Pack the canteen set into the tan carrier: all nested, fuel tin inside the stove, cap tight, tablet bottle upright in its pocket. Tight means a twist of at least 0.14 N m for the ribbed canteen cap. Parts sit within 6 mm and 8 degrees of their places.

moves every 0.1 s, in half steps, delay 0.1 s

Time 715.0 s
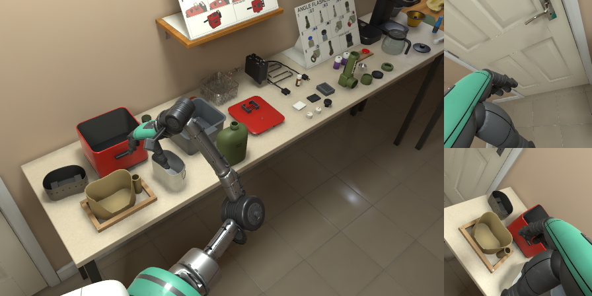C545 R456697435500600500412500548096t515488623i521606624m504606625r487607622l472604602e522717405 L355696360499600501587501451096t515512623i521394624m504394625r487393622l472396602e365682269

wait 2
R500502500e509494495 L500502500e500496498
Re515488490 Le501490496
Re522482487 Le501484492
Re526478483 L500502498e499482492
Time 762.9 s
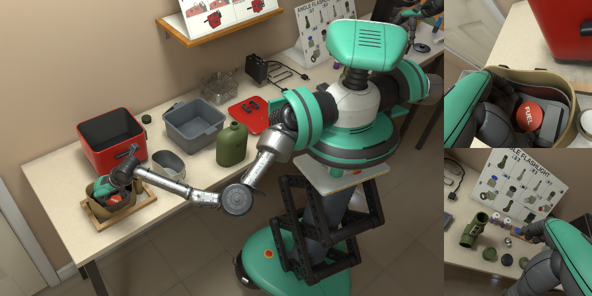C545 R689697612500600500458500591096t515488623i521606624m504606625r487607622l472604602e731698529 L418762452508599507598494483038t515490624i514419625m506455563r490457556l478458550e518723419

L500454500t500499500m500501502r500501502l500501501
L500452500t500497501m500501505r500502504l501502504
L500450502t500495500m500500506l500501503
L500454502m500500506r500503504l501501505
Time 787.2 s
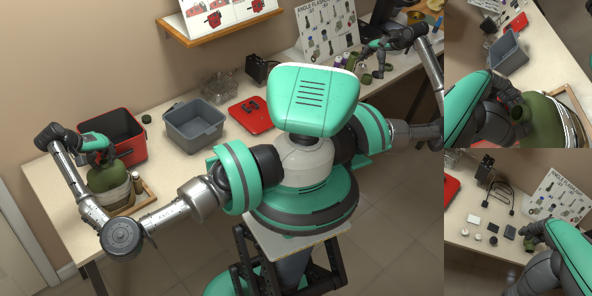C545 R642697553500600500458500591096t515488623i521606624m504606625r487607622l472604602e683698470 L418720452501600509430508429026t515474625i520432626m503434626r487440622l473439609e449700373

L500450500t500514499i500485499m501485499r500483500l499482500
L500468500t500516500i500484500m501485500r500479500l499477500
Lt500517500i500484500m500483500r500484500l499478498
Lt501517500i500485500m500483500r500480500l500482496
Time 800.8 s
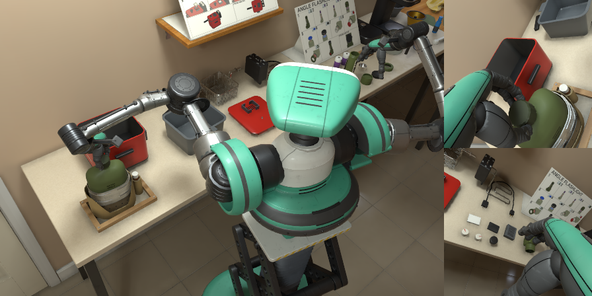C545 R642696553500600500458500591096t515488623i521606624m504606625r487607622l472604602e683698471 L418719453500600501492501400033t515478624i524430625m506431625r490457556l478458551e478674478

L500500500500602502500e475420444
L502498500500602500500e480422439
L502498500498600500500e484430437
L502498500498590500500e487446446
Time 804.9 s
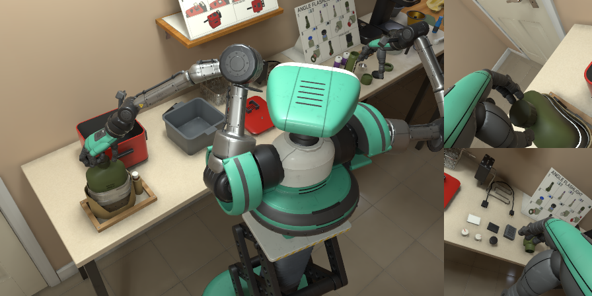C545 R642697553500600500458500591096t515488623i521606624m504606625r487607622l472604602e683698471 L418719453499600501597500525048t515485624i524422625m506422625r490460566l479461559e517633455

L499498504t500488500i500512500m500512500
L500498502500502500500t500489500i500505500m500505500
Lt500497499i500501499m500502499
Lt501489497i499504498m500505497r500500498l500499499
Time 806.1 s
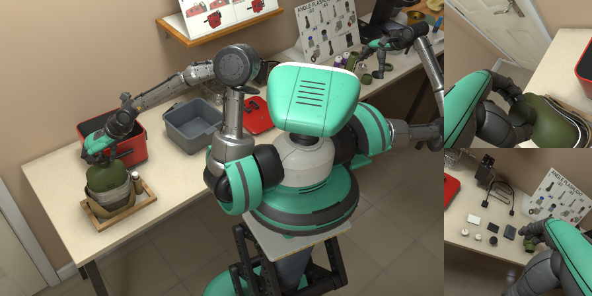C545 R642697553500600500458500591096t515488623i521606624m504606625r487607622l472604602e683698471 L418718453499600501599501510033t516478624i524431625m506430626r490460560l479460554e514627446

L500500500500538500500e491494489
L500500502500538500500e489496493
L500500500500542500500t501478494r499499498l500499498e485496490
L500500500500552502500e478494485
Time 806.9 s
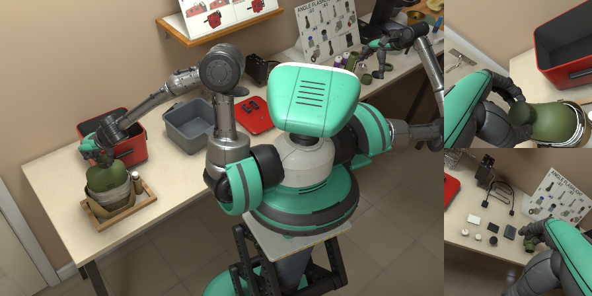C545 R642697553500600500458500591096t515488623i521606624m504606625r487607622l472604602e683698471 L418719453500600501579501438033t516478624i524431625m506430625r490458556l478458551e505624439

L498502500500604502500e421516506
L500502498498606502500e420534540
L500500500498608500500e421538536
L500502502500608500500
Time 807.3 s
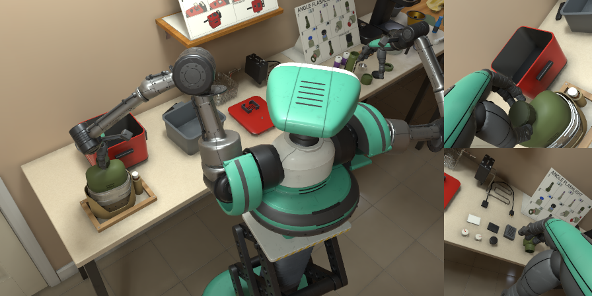C545 R642697553500600500458500591096t515488623i521606624m504606625r487607622l472604602e683698471 L418719453499600501514501401033t516478624i524431625m506430625r490457556l478459551e490627439

L500502500500606500500
L500502498500606500500e439532500
L500502498498608500500e449540520
L502502502498606500500
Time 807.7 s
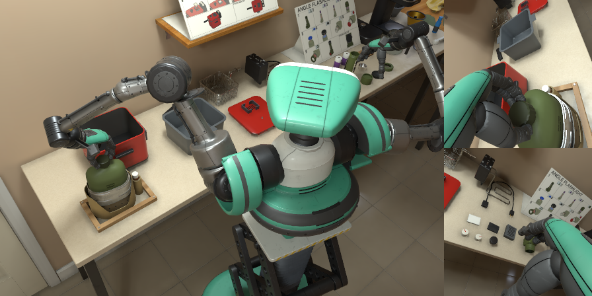C545 R642697553500600500458500591096t515488623i521606624m504606625r487607622l472604602e683698471 L418719453499600502441501419033t516478624i524431625m506430625r490457556l478458551e475634440

L501502504498596500500
L500502502498584500500t500479494
L500502500498570500500
L500502500500554500500t499483496i499508498m500509497
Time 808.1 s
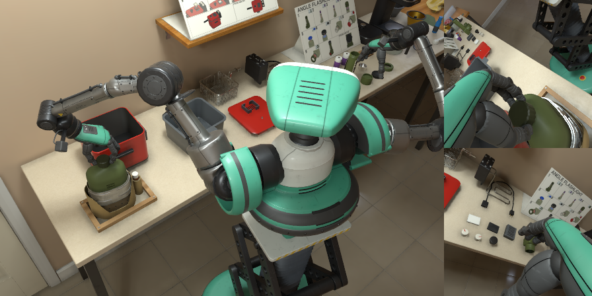C545 R642697553500600500458500591096t515488623i521606624m504606625r487607622l472604602e683698471 L418719453499600501404500473033t516478624i524431625m506430625r490457556l478459551e469640444

L500500502500536500500t500493499i500503499m500503499e498500498
L500500502500520502500t500501500i500499500m500499500
L500500500500504502500t500501500e497496490
L500500500498492500500t500501500i500498500m500498500
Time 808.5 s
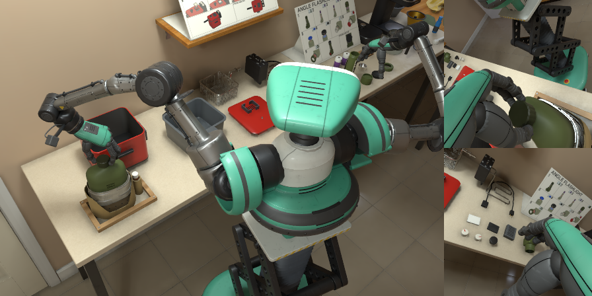C545 R642697553500600500458500591096t515488623i521606624m504606625r487607622l472604602e683698471 L418719453499600502400499496036t516480624i524429625m506429625r490457556l478459551e468641445

L500500500500476500500t500501500i500497500m500498500
L500500500500460500500t500504500i500494500m500494500r500501501l500500501
L500500500500442500500t499506500i500494500m500494500r500502504l500501504
L500500500500428500500t499504500l501503504e510484483
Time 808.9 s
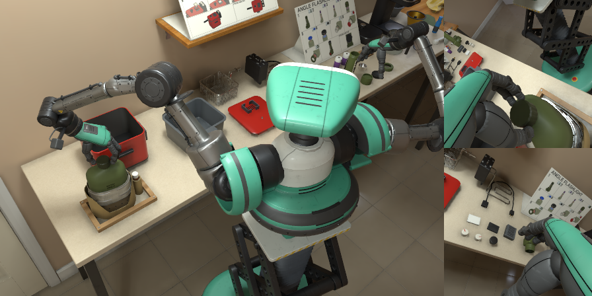C545 R642697553500600500458500591096t515488623i521606624m504606625r487607622l472604602e683698471 L418719453499600501403499475043t516483624i524425625m506425626r490457556l478459551e468640443

L500498500500414500500t499501500r500501506l501502505
L500498498502402500500m501499500l500500503
L500498500502396500500l500500503e543470495
L500498500502394500500r500500502l500500503
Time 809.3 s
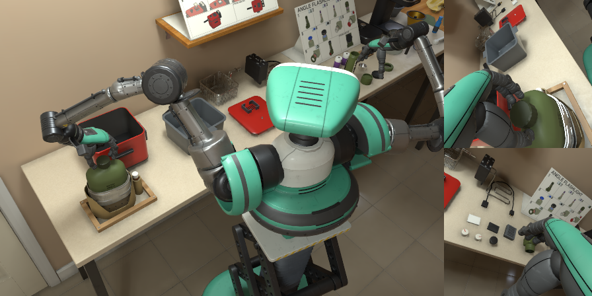C545 R642697553500600500458500591096t515488623i521606624m504606625r487607622l472604602e683698471 L418719453499600501439500421048t515485624i524422625m506421626r490459563l478460557e472636441

L500498500500394500500r500500502l500500502
L500500500500394500500r500500502l501500502e571480527
L500500500500396500500e578478520
L500498500502396500500r500501501e582470490
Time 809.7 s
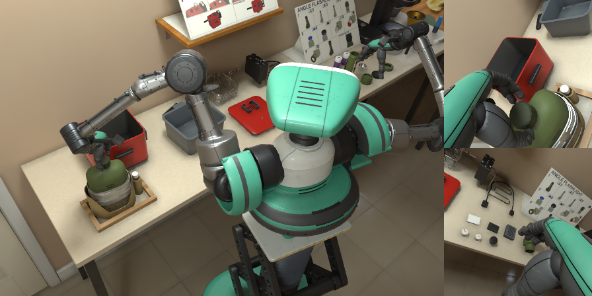C545 R642697553500600500458500591096t515488623i521606624m504606625r487607622l472604602e683698471 L418719454500600501513501401048t515485624i524422625m507421626r490459565l479461559e485631444

L502498500500394500500r500501501e585466468
L502498500500396500500e583472468
L502498500500402500500e572488489
L500500502500408500500e565508526
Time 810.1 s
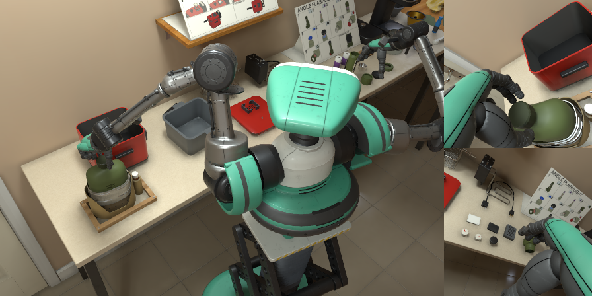C545 R642697553500600500458500591096t515488623i521606624m504606625r487607622l472604602e683698471 L418719453500600502578501438048t515485624i524422625m507421626r490460566l479461560e501625440

L498498504498420502500e559526560
L498498504498436502500e551540575
L499500504500446500500e540542570
L500500502500450498500e525528541
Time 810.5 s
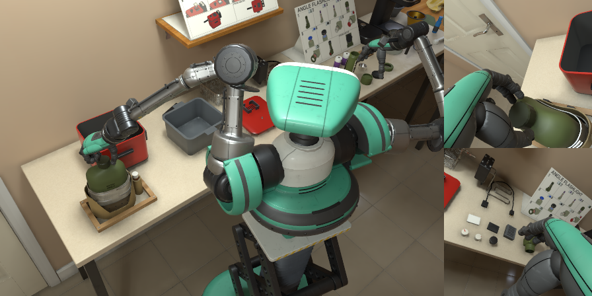C545 R642697553500600500458500591096t515488623i521606624m504606625r487607622l472604602e683698471 L418719453499600501598501483048t515485624i524422625m507421626r490460566l479461560e514629450

L500500500500452498500e512508514
L500500498500460500500e504500501
L498498500500472500500e502500500
L500500500500484500500
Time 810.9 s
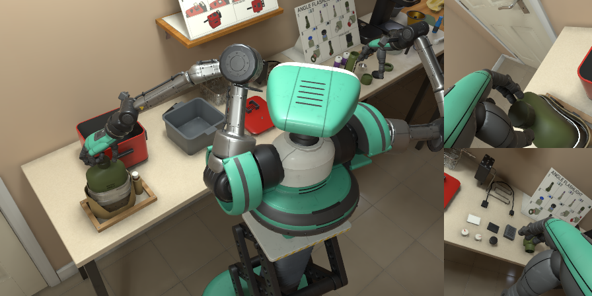C545 R642697553500600500458500591096t515488623i521606624m504606625r487607622l472604602e683698471 L418719453499600501598501518048t515485624i524422625m507421626r490460566l479461560e517632455

L500500500e500500500
hold
hold
hold
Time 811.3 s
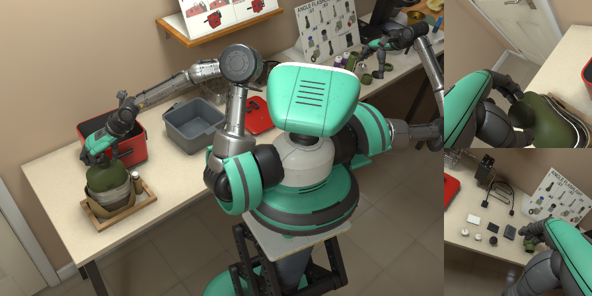C545 R642697553500600500458500591096t515488623i521606624m504606625r487607622l472604602e683698471 L418719453499600501597501523048t515485624i524422625m507421626r490460566l479461560e517633455

Lt500495500i499505500m500506500
Lt500489500i499511500m500511500
Lt500491500i500509500m500509500
Lt500495499i500502500m500502499r500500499l500500499
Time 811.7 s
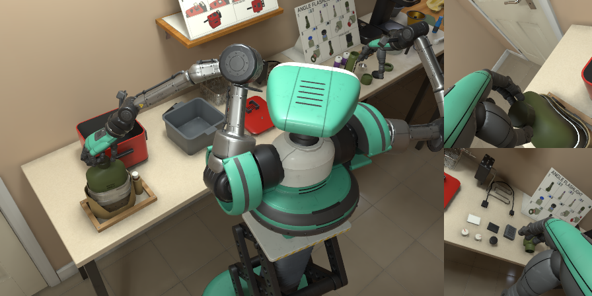C545 R642697553500600500458500591096t515488623i521606624m504606625r487607622l472604602e683698471 L418719453499600501597500523036t515479625i523429625m507428626r490460566l479461560e517633455

Lt501488497i499502499m499504497r500500497l500500498
Lt501480495i499506498m499508496l500500497
Li499508498m499510497r500500497
Lt501481495i499510498m500512497r500500497l501499497
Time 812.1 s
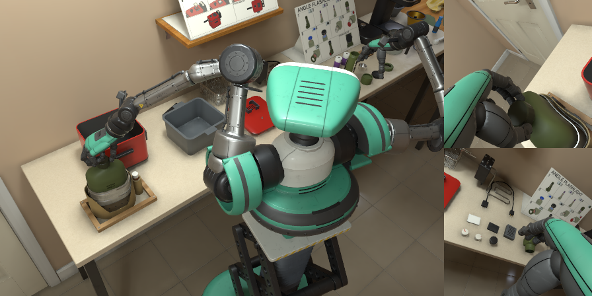C545 R642697553500600500458500591096t515488623i521606624m504606625r487607622l472604602e683698471 L418719453499600501597500523033t516476624i523429625m506427625r490460563l479461557e517633455

Lt500487497i499507499m500509498r500500497
L500498500502506500500r500500497l501499498
L500498498502518500500r500500497l500500498e483470456
L500500498500532500500l500500498
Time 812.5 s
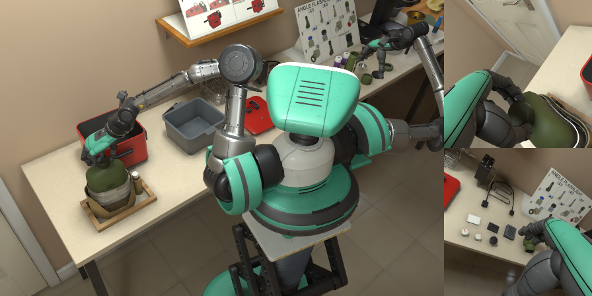C545 R642697553500600500458500591096t515488623i521606624m504606625r487607622l472604602e683698471 L418719454499600501598501520033t516477624i523430625m506428625r490460560l479460555e517632454

L500500498500540500500e472464432
L500500498500540500500r500499498l500499498e481480457
L500500500500538500500e488494482
L500500500500538500500e491498493
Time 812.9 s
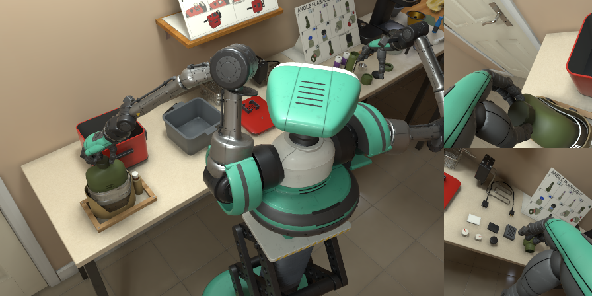C545 R642697553500600500458500591096t515488623i521606624m504606625r487607622l472604602e683698470 L418719453499600502600501493033t516477624i523429625m506428625r491460557l479459552e512625442

L500500500500540500500r499499499l500499499e487498492
L500500500500550500500t499485497e477494487
L498500500500560502500r499498499e468492482
L498500500500566502500t499486497e459492477
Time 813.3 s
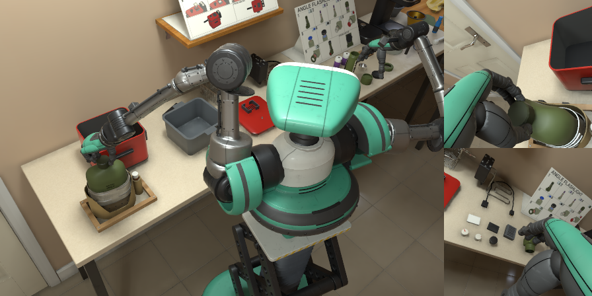C545 R642697553500600500458500591096t515488623i521606624m504606625r487607622l472604602e683698471 L418719453500600501594500466033t516477624i523430625m506428625r490459556l478458551e509625441

L498500500500580502500t499485497e443494471
L498502500500596502500t499483495i500508498m500509497e427500473
L498502500500604502500t500480495m500510497e421516502
L498502500500606500500i499509498e421534536
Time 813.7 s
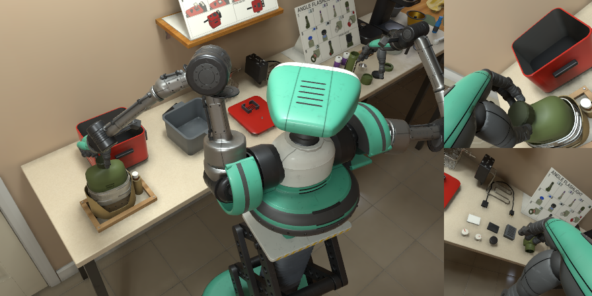C545 R642697553500600500458500591096t515488623i521606624m504606625r487607622l472604602e683698471 L418719453499600502553502415033t515477624i524430625m506428625r490457556l478458551e498624436

L500502500498608500500m500511497e420536526
L500502500498608500500
L500502500500608500500
L500502498500606500500e436536508
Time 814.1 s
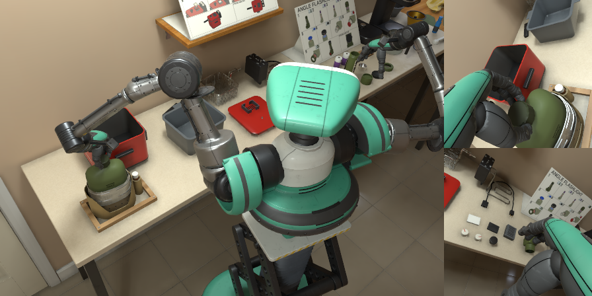C545 R642697553500600500458500591096t515488623i521606624m504606625r487607622l472604602e683698471 L418719454499600501478501402033t515477624i523430625m506428625r490457556l478458551e482630439

L500502498500606500500
L502502502498606500500
L502502502498598500500
L502502500498588500500
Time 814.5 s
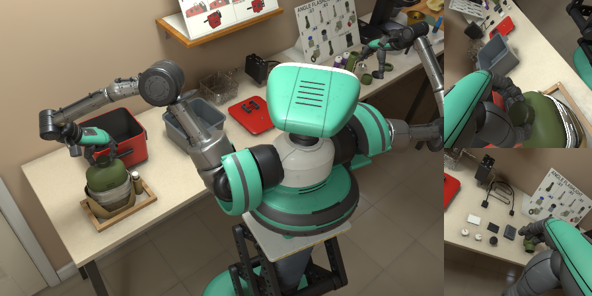C545 R642697553500600500458500591096t515488623i521606624m504606625r487607622l472604602e683698471 L418719453499600502416500445033t515477624i523430625m506428625r490457556l478458551e470637441

L500502500498572500500
L500502500498556502500t499483496i499507498m500509497
L500502500500538502500t500493499i500503499m500504499e498504504
L500502502500522500500t500501500i500499500m500499500
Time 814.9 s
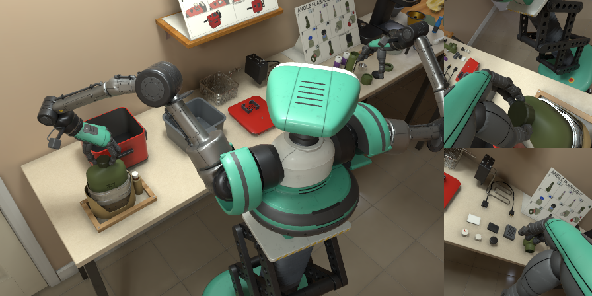C545 R642697553500600500458500591096t515488623i521606624m504606625r487607622l472604602e683698471 L418719453499600502400499490033t515477624i523430625m506428625r490457556l478458551e468641444

L500502500500506500500t500501500
L500500500498492500500t499501500i500498500m500498500
L500500500498476500500t499501500i500498500m500497500
L500500502500462500500t500504500i500495500m500495500
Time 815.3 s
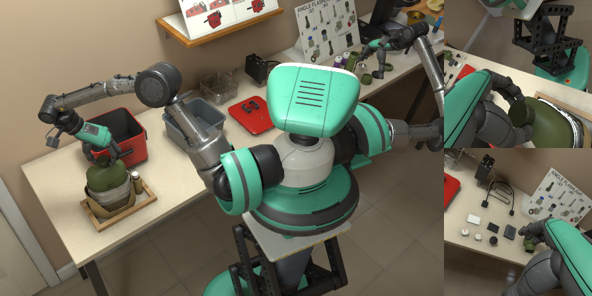C545 R642697553500600500458500591096t515488623i521606624m504606625r487607622l472604602e683698471 L418719453499600502400500494037t516480624i523429625m506427625r490457556l478458551e468641444

L500500500500446500500t500506500i500494500m500495500r500503503l500500503e504488484
L500500500500430500500m500497500r500502506l501502505
L500500498500414500500t500502500r500501505l500501503
L500498500502402500500r500500503l501502505e533480506
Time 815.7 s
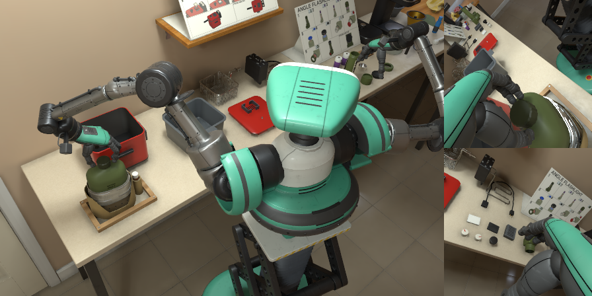C545 R642697553500600500458500591096t515488623i521606624m504606625r487607622l472604602e683698471 L418720454500600501413500450048t515485624i524422625m506422626r490460560l478459555e468639442

L500498500502396500500r500500502
L500498500500394500500r500500502
L500498500500394500500r500500502l500500502
L500498500502394500500r500500502
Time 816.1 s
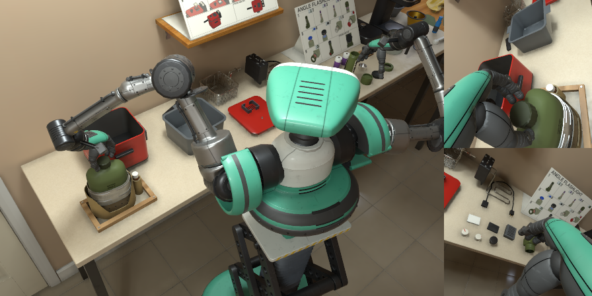C545 R642697553500600500458500591096t515488623i521606624m504606625r487607622l472604602e683698471 L418720453500600501472501404048t515485624i524422625m506422626r490460563l479461558e477634444

L500498500502396500500r500500502l500500501e574470501
L500500500500396500500r500500502e581456466
L500498500500394500500e583456452
L502498500500396500500e581470462
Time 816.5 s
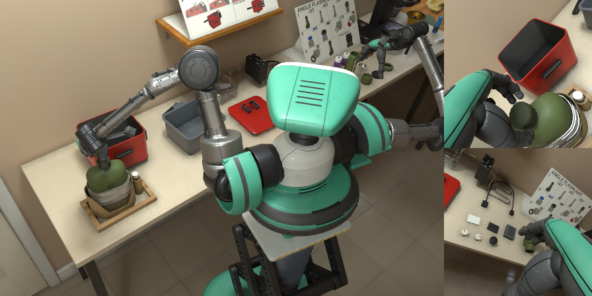C545 R642697553500600500458500591096t515488623i521606624m504606625r487607622l472604602e683698471 L418720453500600502548502412048t515485624i524422625m506422626r490460565l478461559e492628444

L502498500500402500500e572486485
L500500502500408500500e566506522
L497498506500418500500e559524560
L499498504498434500500e550540579
